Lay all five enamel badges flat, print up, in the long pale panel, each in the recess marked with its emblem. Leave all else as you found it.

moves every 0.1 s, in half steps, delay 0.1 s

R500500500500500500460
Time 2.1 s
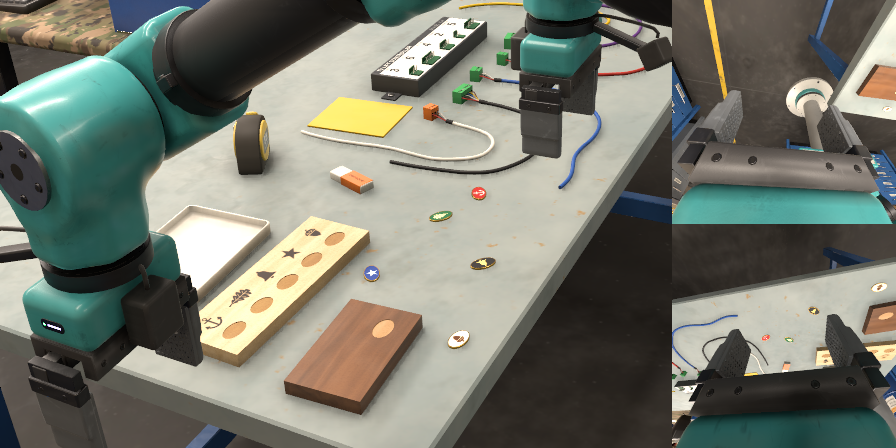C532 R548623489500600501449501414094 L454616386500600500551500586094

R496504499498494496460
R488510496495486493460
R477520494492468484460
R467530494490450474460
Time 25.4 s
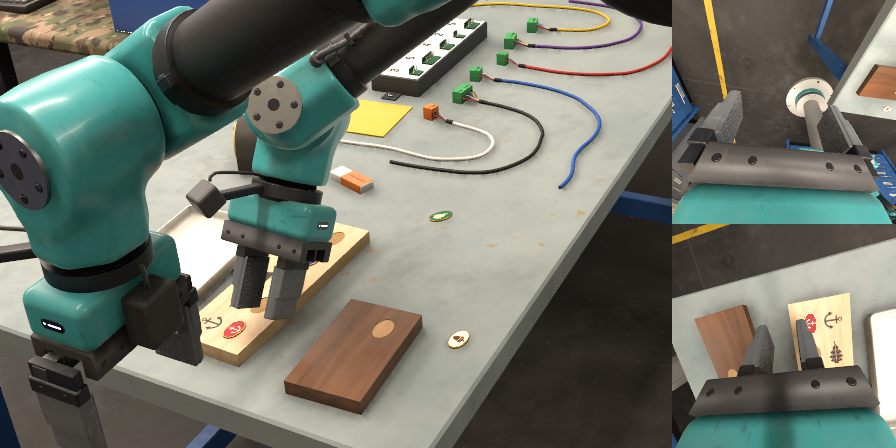C532 R469647453472586458417500555030 L454616386500600500551500586094

R623494493501504498500
R626500490498504499500
R620508491498504499500
R609514492
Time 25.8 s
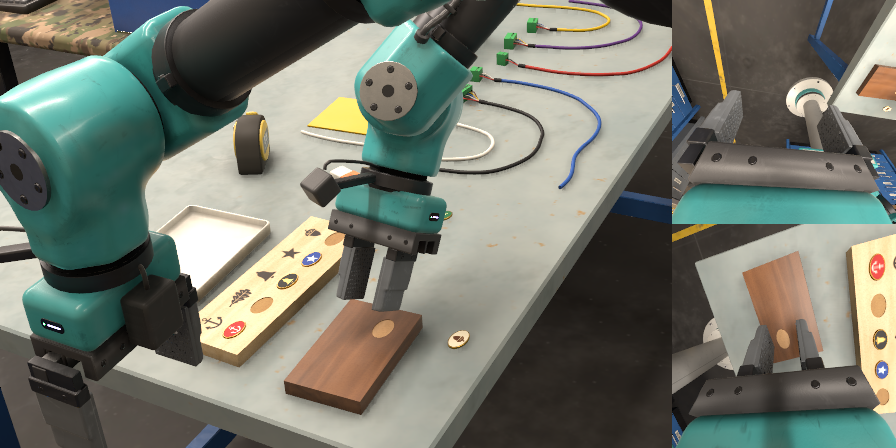C532 R498646451470586459419500559030 L454616386500600500551500586094

R582520494501502498500
R552520496
R530518498
R511512499
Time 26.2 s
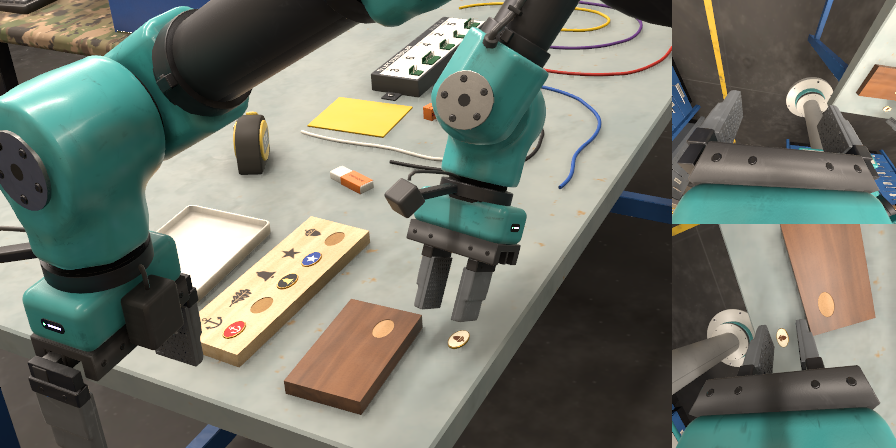C532 R514650450470586460420499560030 L454616386500600500551500586094

R503508500
hold
hold
hold
R499510494500498500500
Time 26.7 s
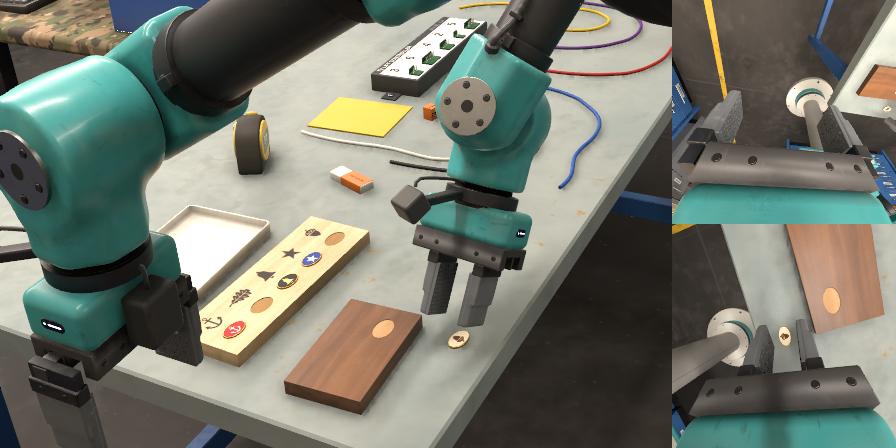C532 R515651450470587460420500560030 L454616386500600500551500586094

R499522489
R497524490500498500500
R498520493500498500500
R500514497500498500500
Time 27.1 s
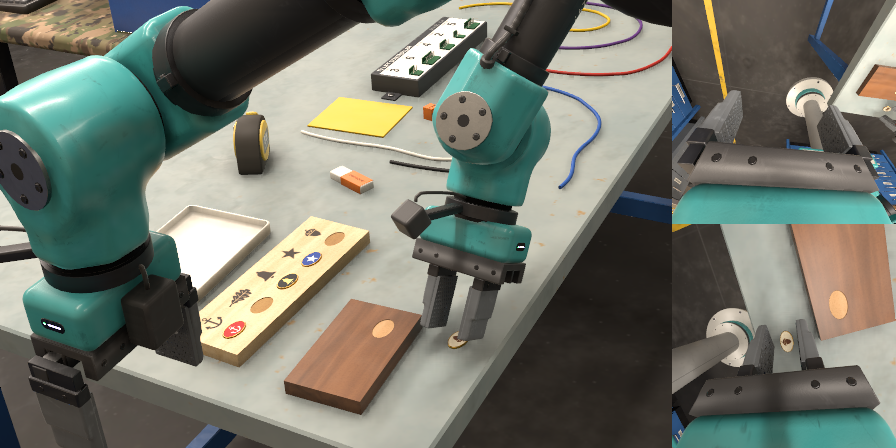C532 R514655448471587459419500559030 L454616386500600500551500586094

R500508500
hold
hold
R500504500500500500484
hold
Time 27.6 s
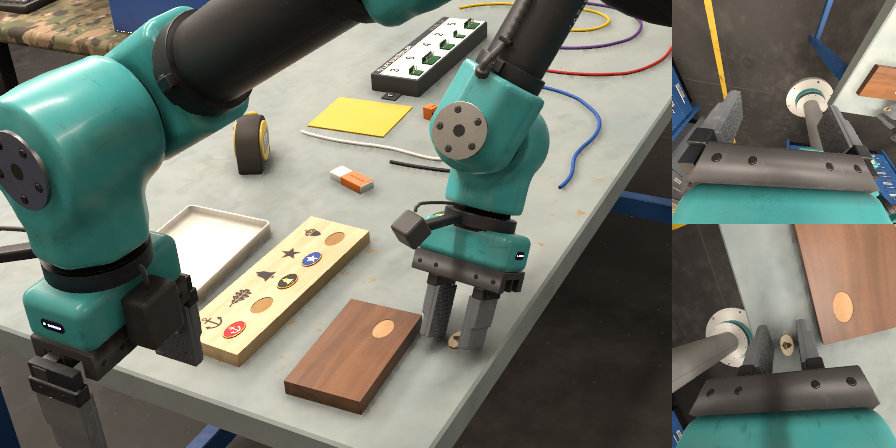C532 R514656448471586459418500558030 L454616386500600500551500586094

hold
hold
hold
hold
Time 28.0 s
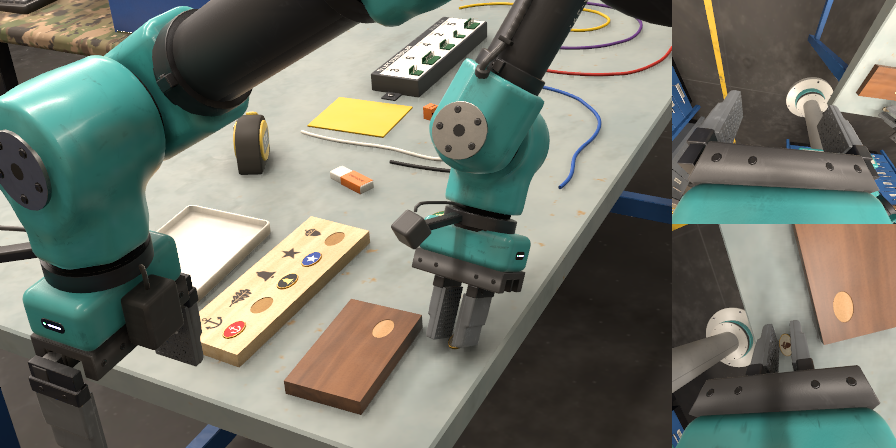C532 R514656448471586459418500558017 L454616386500600500551500586094

R496490505500496500500
R491476511500486500500
R485468522500462500500
R484470530500436500500
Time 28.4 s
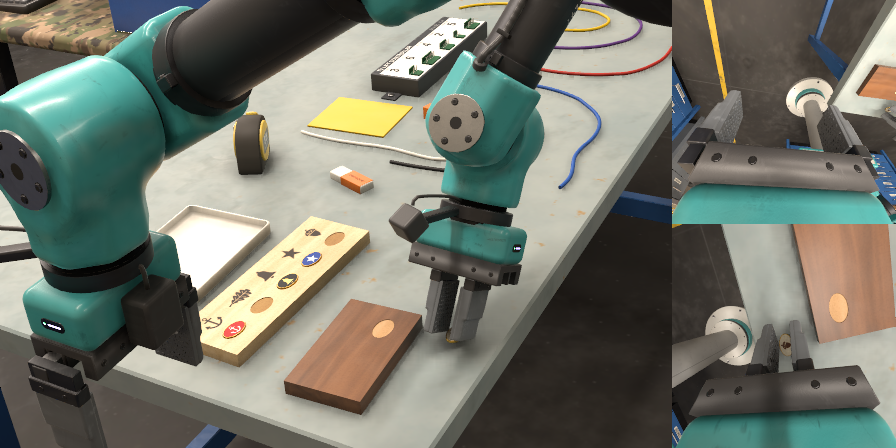C532 R514654449473587458416500554017 L454616386500600500551500586094

R480474538500414500500
R481480543499402502500
R480486548499398502500
R481488549500398500500
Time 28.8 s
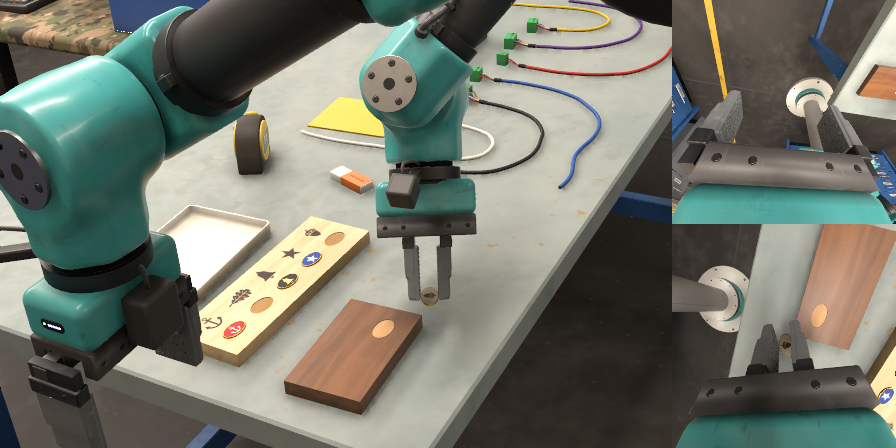C532 R510648456497587450400500507017 L454616386499600500551500586094

R480492551500396500500
R479496555500394500500
R479498555502398501500
R475498557502394501500
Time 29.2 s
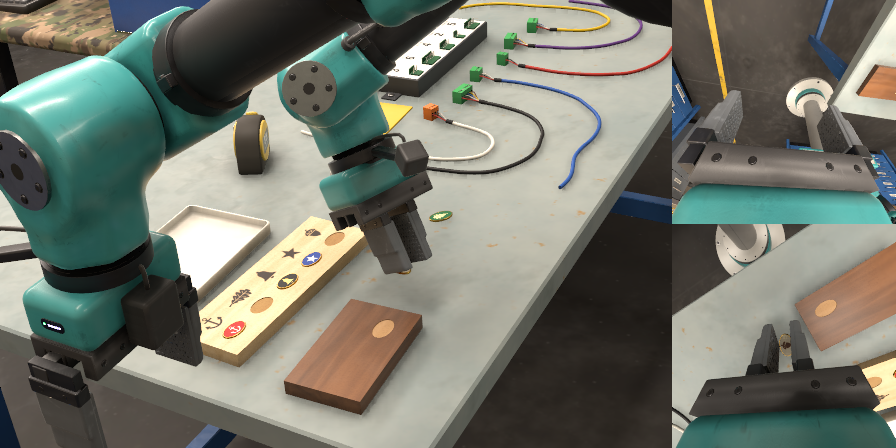C532 R506646467532586462424499435017 L454616386499600500551500586094

R472500557502394501500
R468502559502394501500
R468502559502396501500
R465506559502396501500
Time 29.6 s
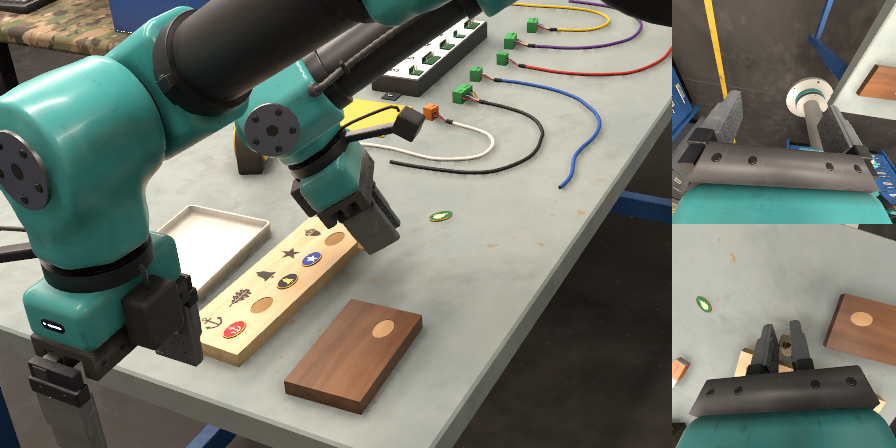C532 R500645482550587500502499400017 L454616386499600500551500586094

R462508557502402501500
R460510553502408501500
R467512545502426501500
R475514531500450503500
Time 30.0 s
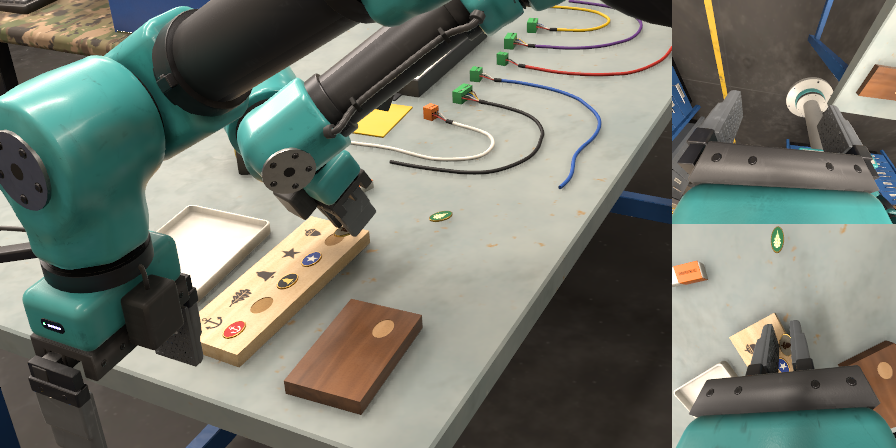C532 R492646494537586534569499427017 L454616386500600500551500586094

R485514516500472503500
R494512508
hold
hold
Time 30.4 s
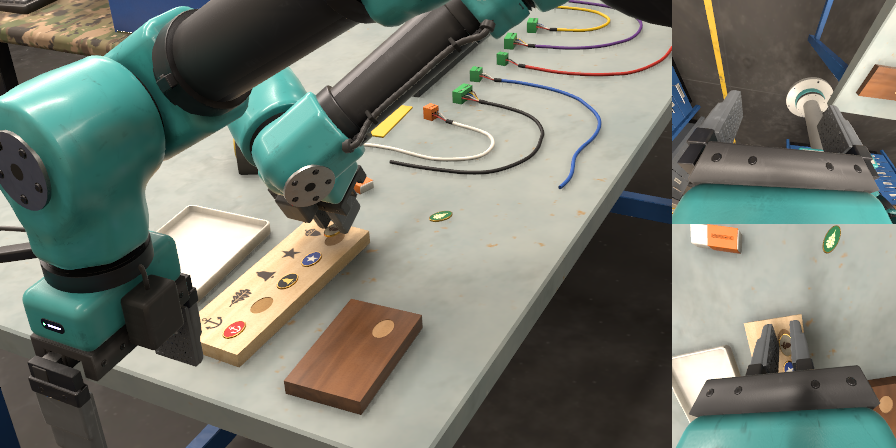C532 R488648499528586542584500445017 L454616386500600500551500586094

R498500499
hold
hold
hold
R502504501
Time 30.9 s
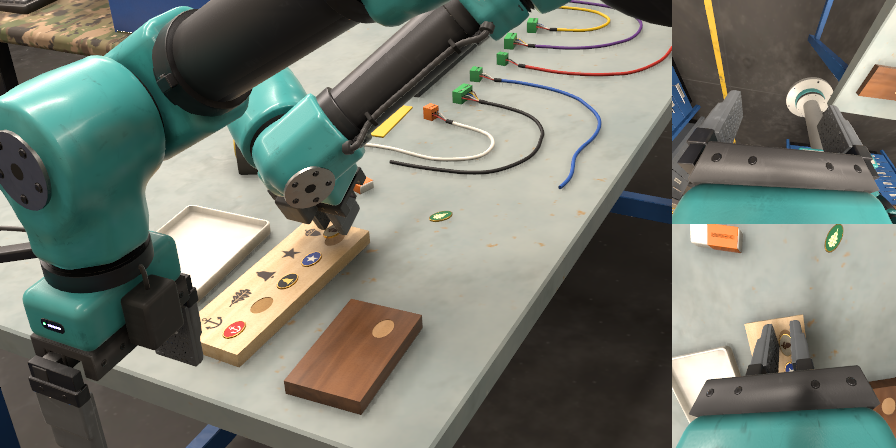C532 R488649499527587542584500445017 L454616386500600500551500586094

R502510504500502500500
R502510504
R500508503
R500506500
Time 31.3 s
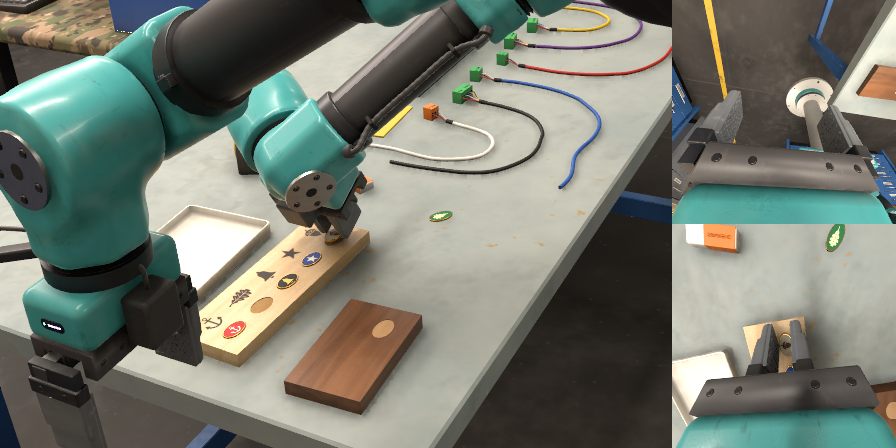C532 R488651500528587542583500445017 L454616386500600500551500586094

R500504500500500500506
R500502500
hold
hold
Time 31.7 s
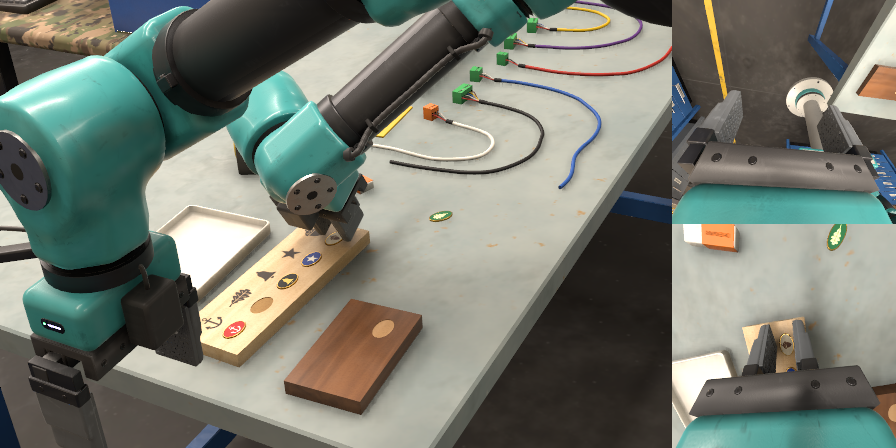C532 R488651500528587542583500445023 L454616386500600500551500586094

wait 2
R504488501500502500507
R513478506500506500500
R533472513500516500500
R557476522500528500500
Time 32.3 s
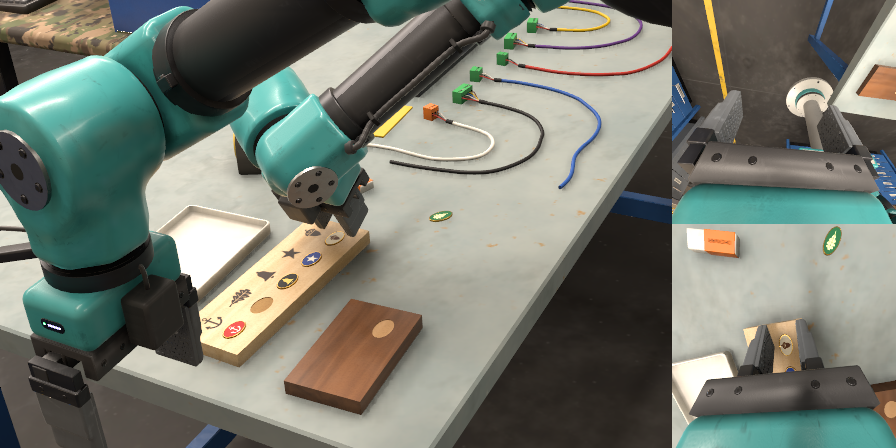C532 R490649500528587541582500443030 L454616386500600500551500586094

R580482531500542500500
R593494534498552499500
R593504534498552499500
R583514530500544497500
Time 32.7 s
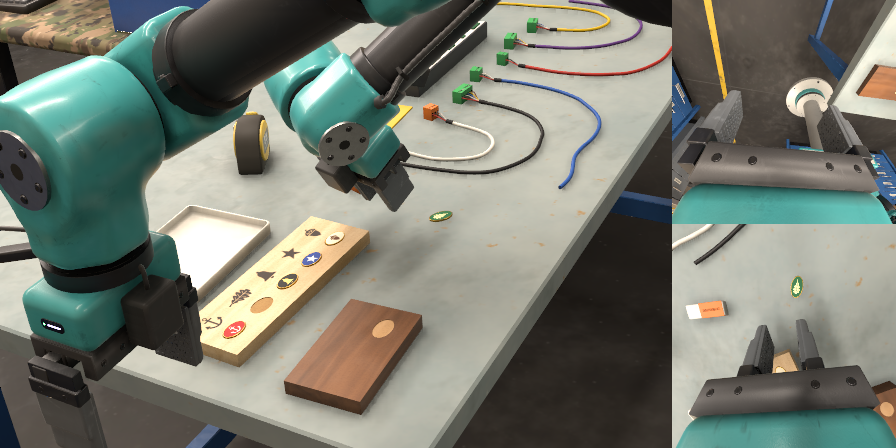C532 R505646506538587531563500422030 L454616386500600500551500586094

R559522522501530498500
R536522513500518500500
R518518507
R508512503
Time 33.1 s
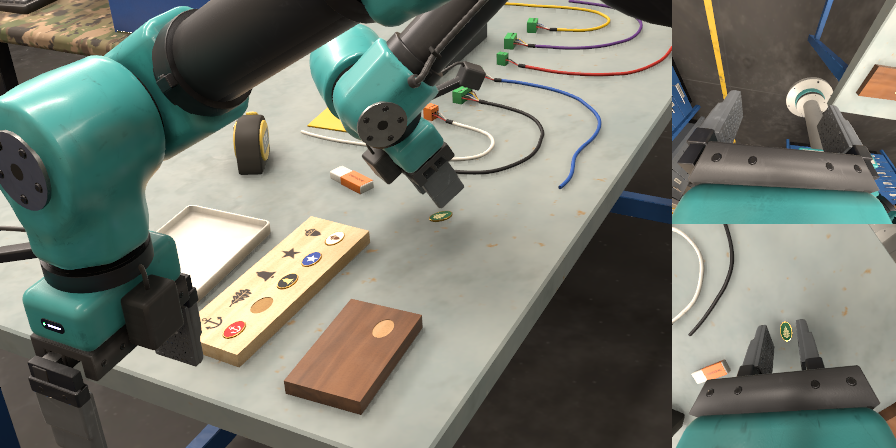C532 R519649511545587522543500410030 L454616386500600500551500586094

hold
hold
hold
R503510502
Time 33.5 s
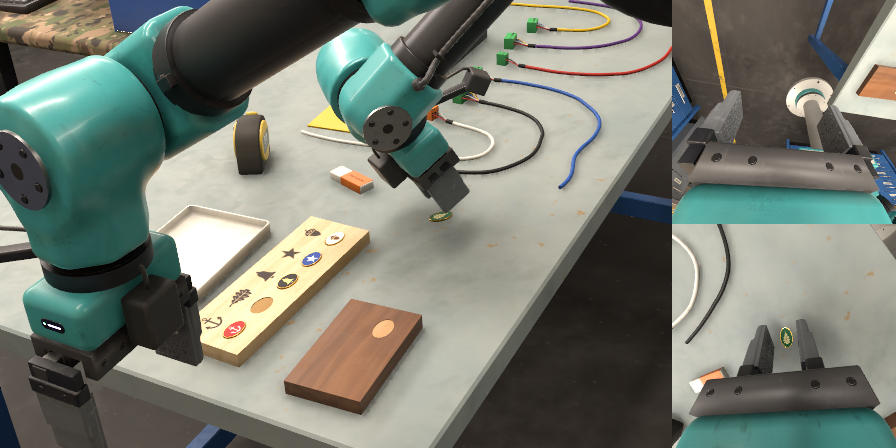C532 R520651512545587521542500409030 L454616386500600500551500586094

R508520503
R508522503
R503518502
R502514501
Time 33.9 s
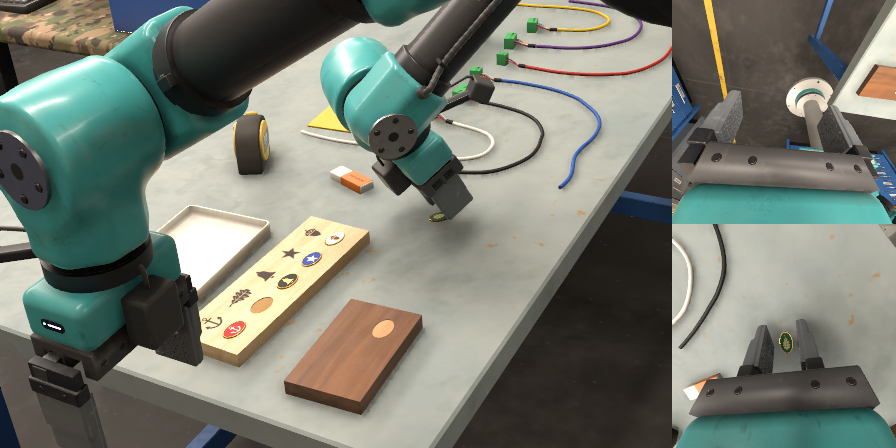C532 R521654512545587521542500409030 L454616386500600500551500586094

R500508500
R500504500
R500504500500502500484
hold
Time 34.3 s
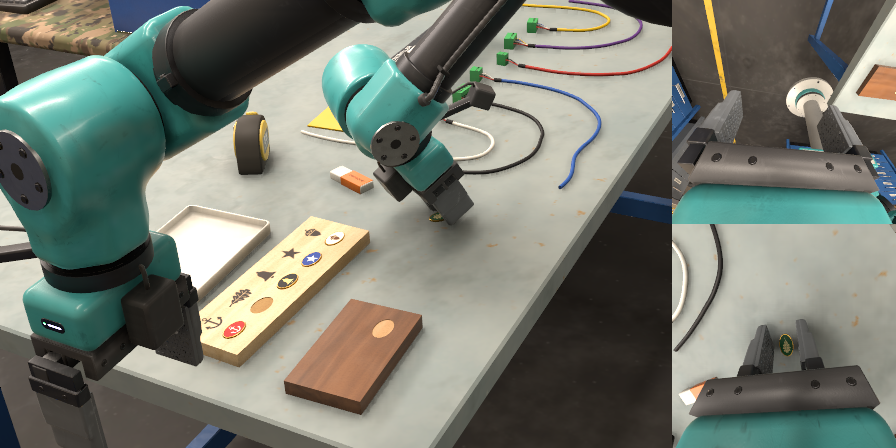C532 R521656512545587521542500409030 L454616386500600500551500586094

hold
hold
hold
hold
R498492496498502499500
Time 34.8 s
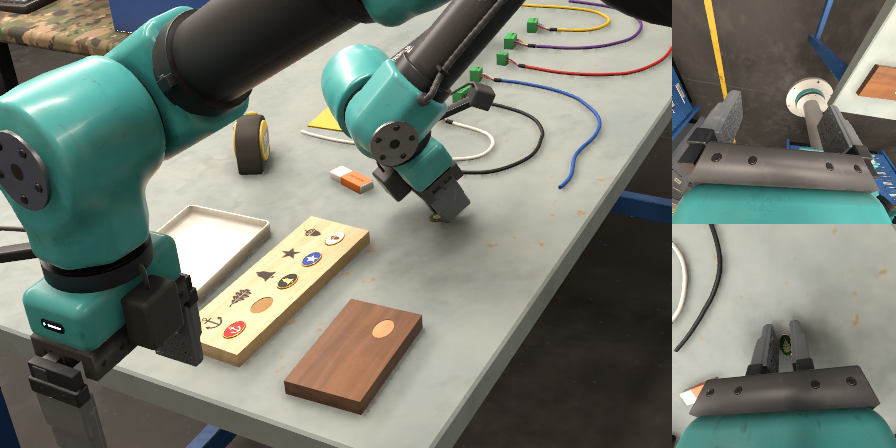C532 R521656512545587521541500409017 L454616386500600500551500586094

R489478488498510499500
R473468473500532500500
R458466456501556498500
R448472443501576498500
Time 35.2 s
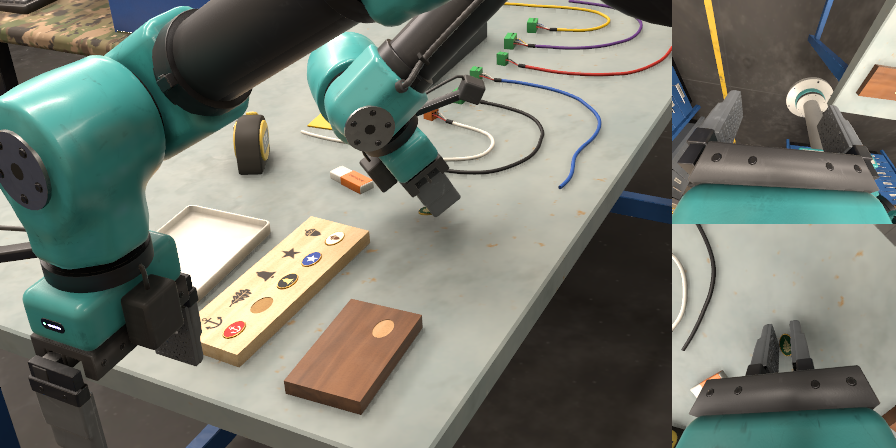C532 R517651508548587513526500403017 L454616386500600500551500586094

R439478436500592500500
R434482435498598499500
R433486436498596499500
R431490435498598499500
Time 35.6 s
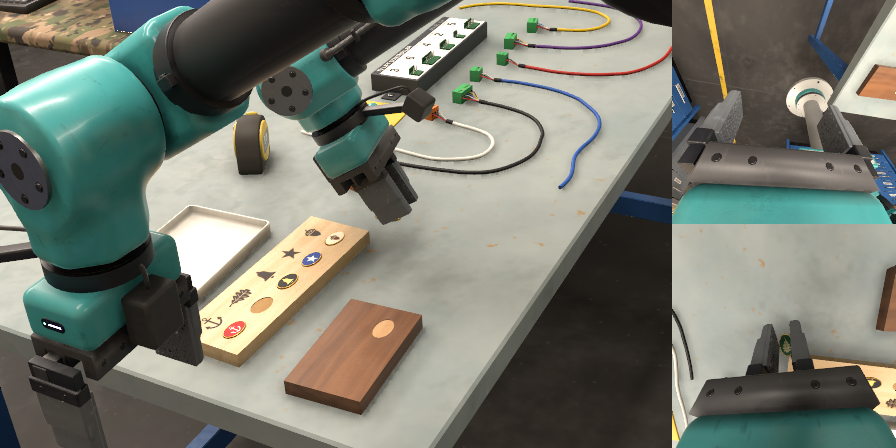C532 R504646494546587480459501409017 L454616386499600500551500586094

R433492439499598502500
R428494440499600502500
R425494443499600502500
R426498446500598500500
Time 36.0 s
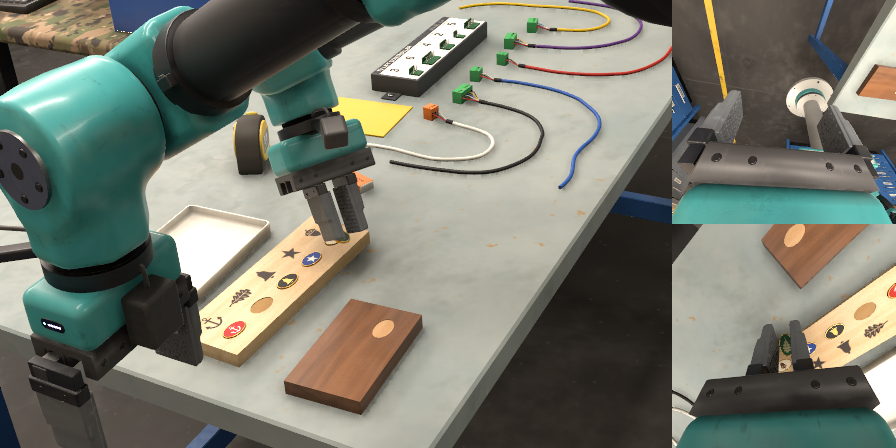C532 R488645481520587455408501460017 L454616386500600500551500586094

R426500449500598500500
R427506450500596500500
R432508456499586502500
R446510465500566503500
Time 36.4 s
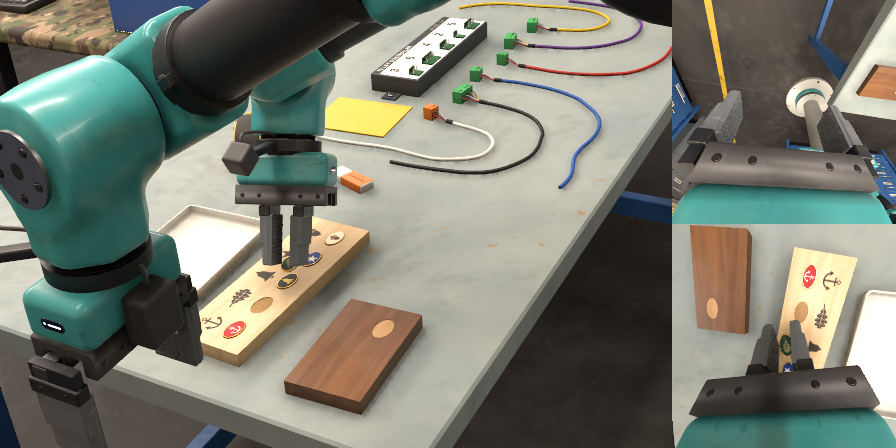C532 R474645471490587451402501521017 L454616386500600500551500586094

R463512476502544501500
R478512485502524501500
R489512494
R497506500
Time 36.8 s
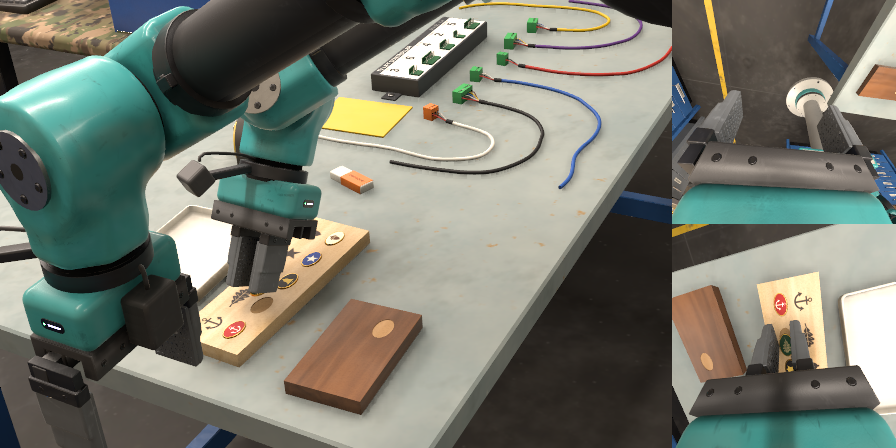C532 R465648465473587458416500555017 L454616386500600500551500586094

hold
hold
hold
R500508497
R499514494
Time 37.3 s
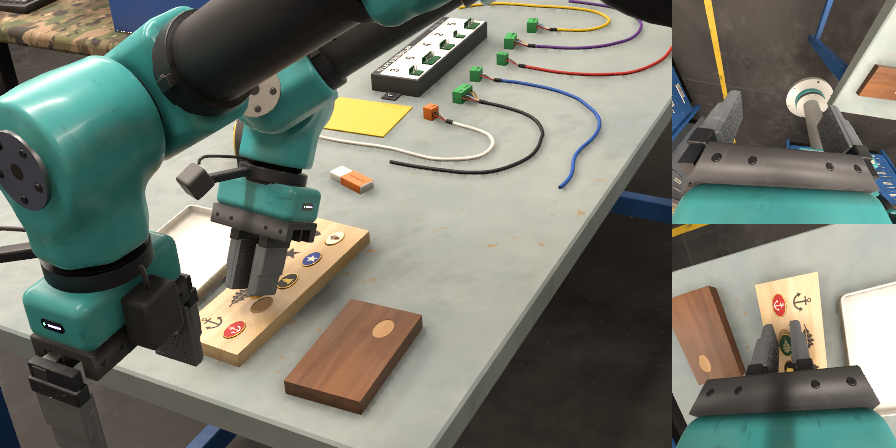C532 R465648465472587458416500555017 L454616386500600500551500586094

R499516494
R501512496
R501510498
R500506500500500500510
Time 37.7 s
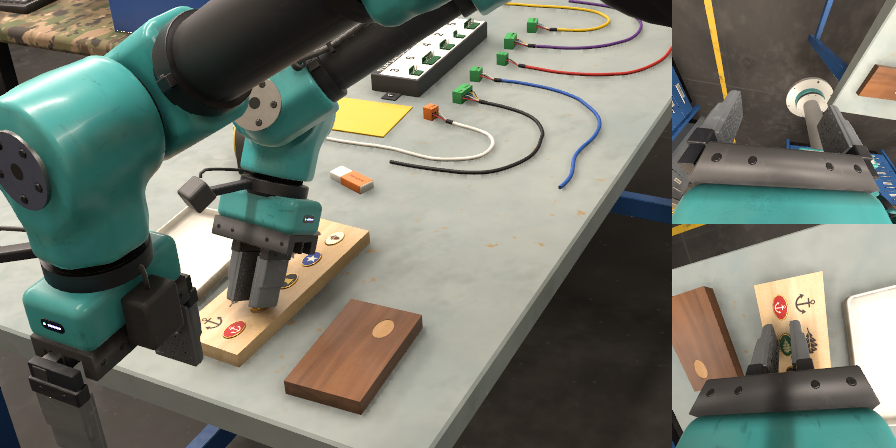C532 R465652464473587458416500555017 L454616386500600500551500586094

R500502500500500500506
hold
hold
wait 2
R502482501500500500507
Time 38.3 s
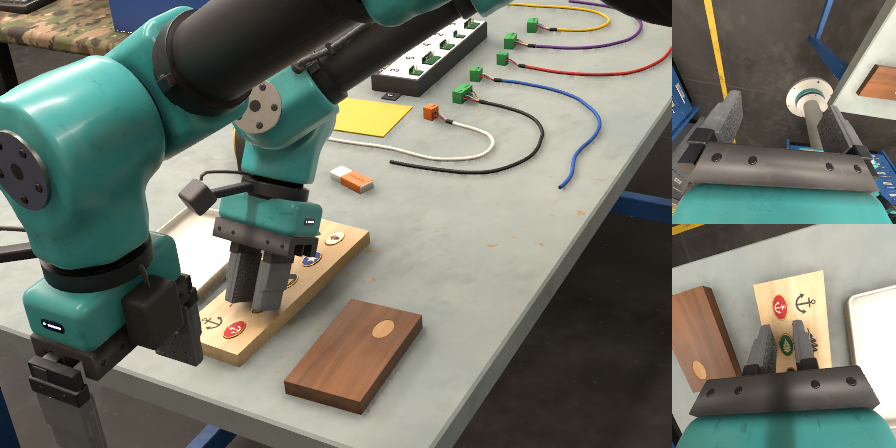C532 R465652464473587458416500555023 L454616386500600500551500586094

R506462499500500500540
R520434498500500500540
R539414496500500500540
R559404493500500500540
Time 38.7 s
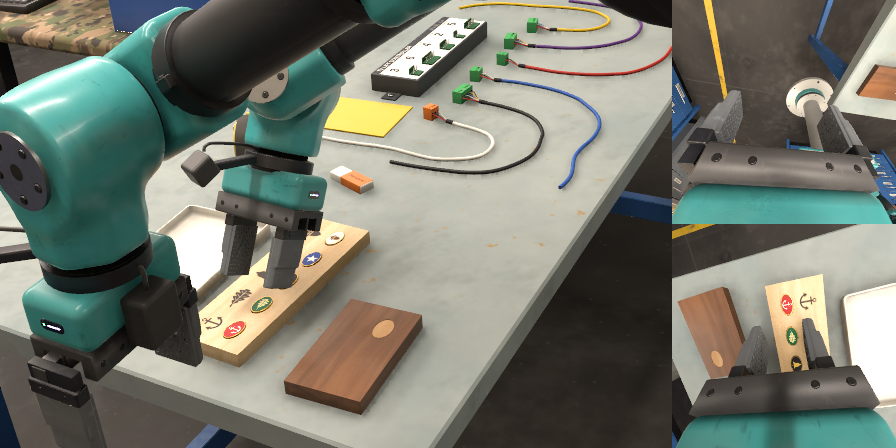C532 R468642463472587458416500555048 L454616386500600500551500586094

R570414492500500500540
R561436495500498500532
R537466496
R518486497
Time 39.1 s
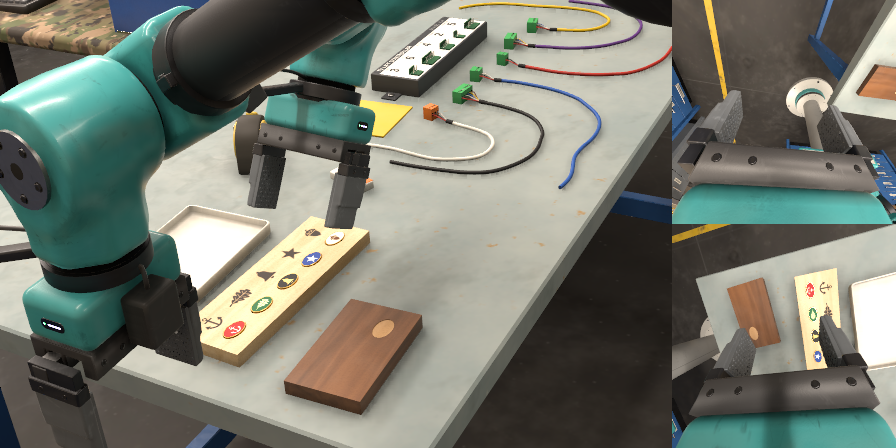C532 R480626462472586458416499555079 L454616386500600500551500586094

hold
hold
hold
hold
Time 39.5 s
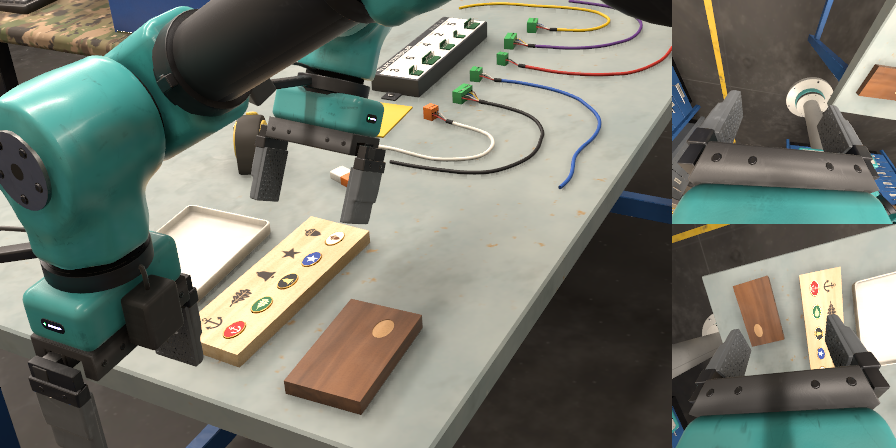C532 R483625462473587458416500554093 L454616386500600500551500586094

hold
hold
hold
hold
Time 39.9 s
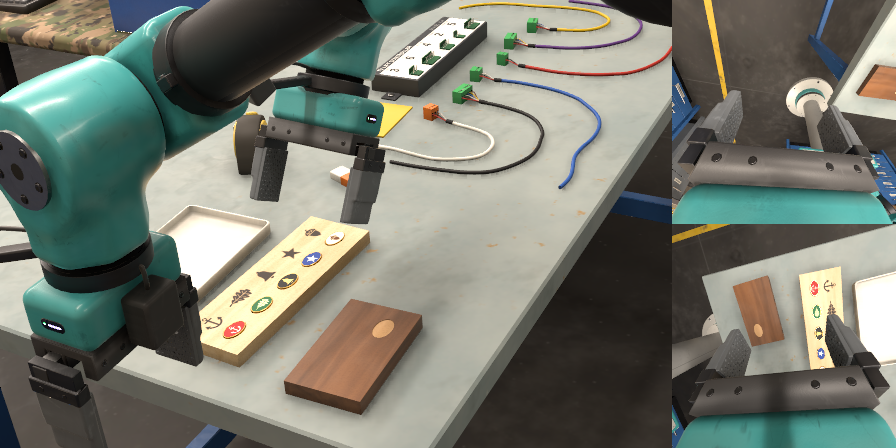C532 R483625462473587458416500554093 L454616386500600500551500586094

hold
hold
hold
hold
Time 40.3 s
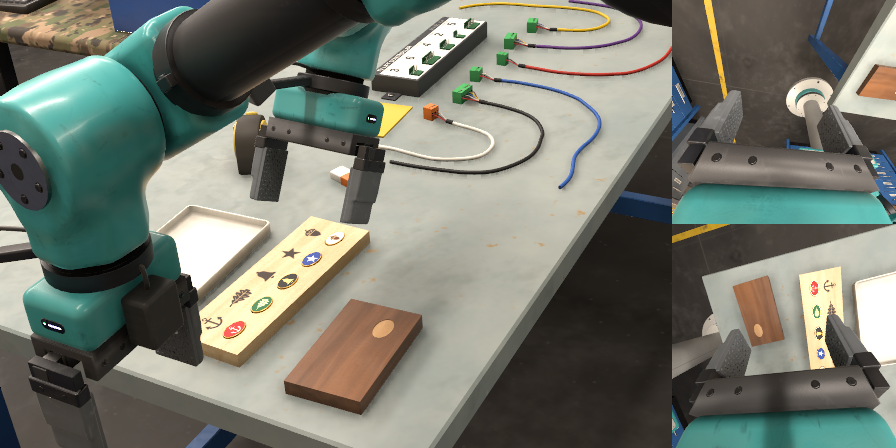C532 R483625462473587458416500554093 L454616386500600500551500586094

done
